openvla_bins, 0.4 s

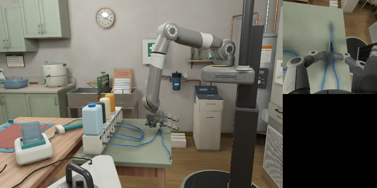R 110 212 1389, 20 61 76, 98 -8 -19, 19, tips 0 -22 158, 30 125 157, 0 20 160, -30 123 159. Camera 1276, -2 -98 -21

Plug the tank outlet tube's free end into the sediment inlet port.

129 133 132 125 130 130 31 128 128 128 128 128 128 128 128 128 128 128 128
